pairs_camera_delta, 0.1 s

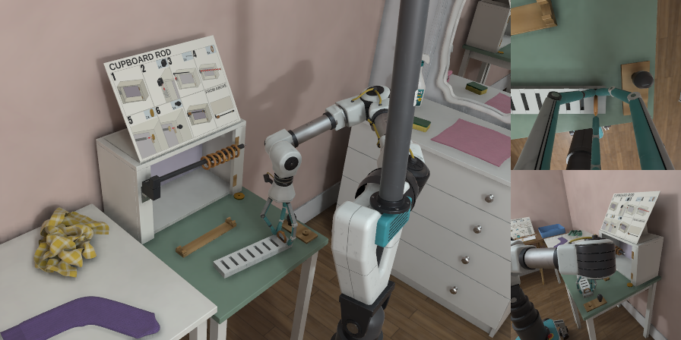R 73 205 1711, -6 84 55, 99 -1 13, 37, tips 0 -7 199, 6 2 199, -53 31 199. Base. Camera 1133, 7 -84 -54

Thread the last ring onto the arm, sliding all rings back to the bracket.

position x=+0 y=+0 z=+0 grip=-7 thumb thumb_x=+0 thumb_y=+0 thumb_z=+0 index index_x=+0 index_y=-1 index_z=-1 middle middle_x=+9 middle_y=-5 middle_z=+0 | base forward=+0 left=+0 turn_left=+0.0
